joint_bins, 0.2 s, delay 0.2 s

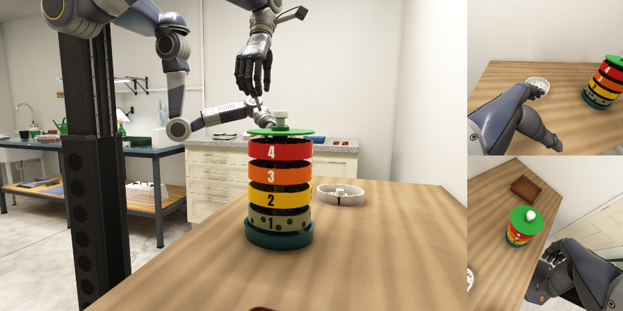R joints -1 104 -99 68 100 -110 165, 476 -1 319, 3 22 -97, -14 -96 -22, 46, tips 15 17 124, 21 77 125, 4 78 125, -12 78 122, -28 80 109. L joints 0 7 24 96 48 -79 -9, 474 171 140, 0 -71 -71, -100 0 0, 96, tips 15 12 123, 21 -106 124, 4 -106 125, -13 -107 122, -28 -104 102. Torso joints 723. Base. Camera 672 -732 268, -35 92 -16, 94 35 -1

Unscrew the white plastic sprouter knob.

128 128 128 128 128 128 128 122 128 128 128 128 128 128 128 128 128 128 128 128 128 128 128 128 128 128 128 128 128 128 255 128 128 128 128 128 128 128 128 128 128 128 128 128 128 128 128 150 91 126
